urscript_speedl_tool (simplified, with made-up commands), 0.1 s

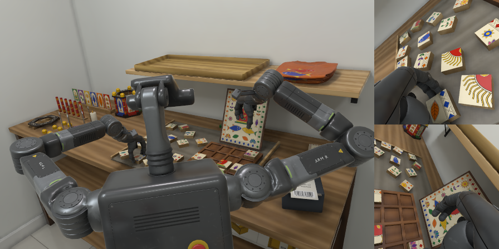R 178 441 997, -5 99 16, -29 -17 94, 54, tips 15 12 124, 24 81 126, 6 82 125, -10 40 66, -22 39 59. L -270 622 1105, 0 100 0, -52 0 -85, 45, tips 15 -15 124, 24 -75 125, 6 -76 126, -10 -40 66, -21 -39 59. Base. Camera 1450, -3 40 92, 100 9 0

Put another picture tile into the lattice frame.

right: speedl(in_tool([0.000, 0.000, 0.000, 0.00, 0.00, 0.00]), a=5)
right: rq_move(112)
right: set_thumb([0.000, 0.000, 0.000])
right: set_index([0.000, 0.000, 0.000])
right: set_middle([0.000, 0.000, 0.000])
right: set_ring([0.000, 0.000, 0.000])
right: set_little([0.000, 0.000, 0.000])
left: speedl(in_tool([0.028, 0.001, -0.103, -0.02, 0.00, 0.09]), a=5)
left: rq_move(177)
left: set_thumb([0.000, 0.000, 0.000])
left: set_index([0.000, 0.000, 0.000])
left: set_middle([0.000, 0.014, -0.001])
left: set_ring([0.000, 0.000, 0.000])
left: set_little([0.000, 0.000, 0.000])
set_base([0.000, 0.000, 0.00])
